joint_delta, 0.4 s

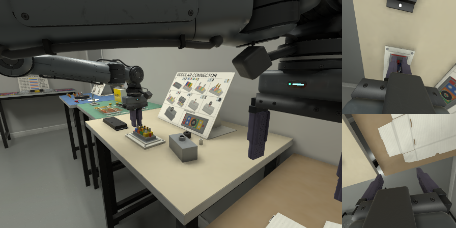R joints -21 -8 24 123 6 -101 -23, 268 -369 155, 0 0 -100, -14 -99 0, 94. L joints -15 1 -5 102 11 -87 84, 337 229 57, 0 0 -100, 100 -1 0, 15. Torso joints 670. Base. Camera 17 -430 280, 59 76 -25, 79 -62 -2

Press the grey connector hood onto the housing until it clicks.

L533536380530522444557555
